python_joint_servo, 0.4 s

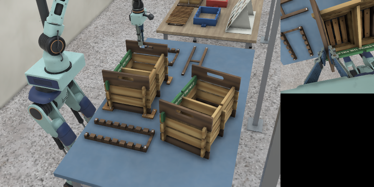R joints -63 23 -31 100 13 60 27, 407 300 1048, 1 1 -100, 1 -100 -1, 11. Torso joints 373. Base. Camera 1044 -1219 1944, -32 72 -61, 93 35 -7
arm.servo_j([-1.096, 0.397, -0.533, 1.740, 0.225, 1.050, 0.473])
arm.gripper.move(0.011)
torso.move(0.373)
base.move(0.000, 0.000, 0.000)

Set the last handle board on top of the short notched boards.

arm.servo_j([-1.095, 0.398, -0.532, 1.745, 0.227, 1.043, 0.470])
arm.gripper.move(0.051)
